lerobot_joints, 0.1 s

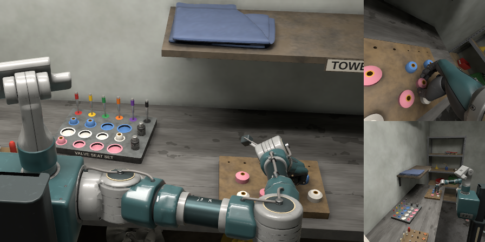R joints 75 108 -85 107 60 -53 56, 384 -588 45, 2 -2 -100, 73 -68 3, 27, tips 15 24 124, 24 66 126, 6 66 126, -10 40 66, -21 39 60. Torso joints 593. Base. Camera -797 -336 1058, 83 3 -56, 5 -100 2
{"j1.pos": 75.0, "j2.pos": 107.9, "j3.pos": -85.4, "j4.pos": 106.9, "j5.pos": 59.8, "j6.pos": -53.3, "j7.pos": 55.7, "grip.pos": 28, "thumb_x.pos": 15.2, "thumb_y.pos": 24.2, "thumb_z.pos": 124.2, "index_x.pos": 23.5, "index_y.pos": 66.4, "index_z.pos": 125.6, "middle_x.pos": 6.5, "middle_y.pos": 66.5, "middle_z.pos": 125.9, "ring_x.pos": -9.8, "ring_y.pos": 40.3, "ring_z.pos": 65.6, "little_x.pos": -21.4, "little_y.pos": 39.3, "little_z.pos": 59.9, "t1.pos": 593.3, "forward.pos": 0.0, "left.pos": 0.0, "turn_left.pos": 0.0}

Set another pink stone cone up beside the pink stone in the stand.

{"j1.pos": 75.0, "j2.pos": 107.9, "j3.pos": -85.4, "j4.pos": 107.0, "j5.pos": 59.8, "j6.pos": -53.3, "j7.pos": 55.7, "grip.pos": 12, "thumb_x.pos": 15.2, "thumb_y.pos": 28.7, "thumb_z.pos": 123.2, "index_x.pos": 23.5, "index_y.pos": 64.4, "index_z.pos": 125.5, "middle_x.pos": 6.5, "middle_y.pos": 63.6, "middle_z.pos": 124.4, "ring_x.pos": -9.9, "ring_y.pos": 40.4, "ring_z.pos": 65.4, "little_x.pos": -21.0, "little_y.pos": 39.4, "little_z.pos": 59.2, "t1.pos": 593.3, "forward.pos": 0.0, "left.pos": 0.0, "turn_left.pos": 0.0}
